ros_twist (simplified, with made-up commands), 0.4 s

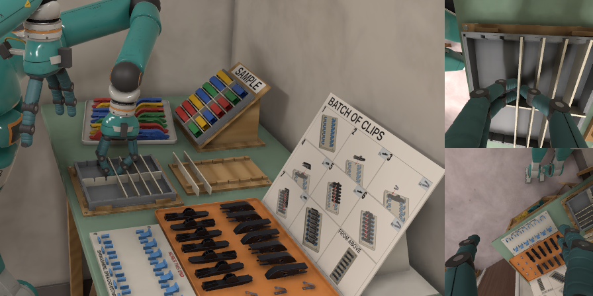R 382 -255 1112, 0 0 -100, 0 100 0, 126, tips 0 -75 146, 12 74 147, -12 74 147. L 345 157 831, -9 -8 -99, 84 53 -12, 2, tips 0 9 145, 12 -9 146, -12 -10 146. Base. Camera 881 -1247 1545, -18 90 -40, 98 21 5

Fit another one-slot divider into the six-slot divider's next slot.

right_twist: {linear: {x: 0.000, y: 0.000, z: 0.000}, angular: {x: 0.00, y: 0.00, z: 0.00}}
right_gripper: {position: 0.126}
right_thumb: {thumb_x: 0.000, thumb_y: 0.000, thumb_z: 0.000}
right_index: {index_x: 0.000, index_y: 0.000, index_z: 0.000}
right_middle: {middle_x: 0.000, middle_y: 0.000, middle_z: 0.000}
left_twist: {linear: {x: 0.001, y: 0.002, z: 0.008}, angular: {x: 0.00, y: 0.00, z: 0.00}}
left_gripper: {position: 0.006}
left_thumb: {thumb_x: 0.000, thumb_y: 0.003, thumb_z: -0.001}
left_index: {index_x: 0.000, index_y: 0.000, index_z: 0.000}
left_middle: {middle_x: 0.000, middle_y: 0.000, middle_z: 0.000}
cmd_vel: {linear: {x: 0.000, y: 0.000}, angular: {z: 0.000}}
